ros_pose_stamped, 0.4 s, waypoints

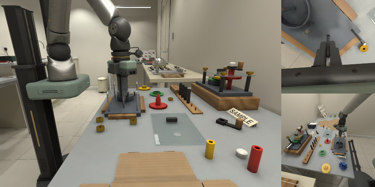R 401 -313 878, 0 0 -100, 71 -71 0, 7. Base. Camera 441 -856 1029, 5 96 -28, 100 -5 -1
pose: {position: {x: 0.4011, y: -0.3127, z: 0.8784}, orientation: {x: 0.924, y: 0.383, z: 0.001, w: 0.000}}
gripper: {position: 0.0068}
base: {forward: 0.0000, left: 0.0000, turn_left: 0.000}

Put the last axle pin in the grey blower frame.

pose: {position: {x: 0.4015, y: -0.3122, z: 0.8662}, orientation: {x: 0.923, y: 0.384, z: 0.001, w: 0.000}}
gripper: {position: 0.0000}
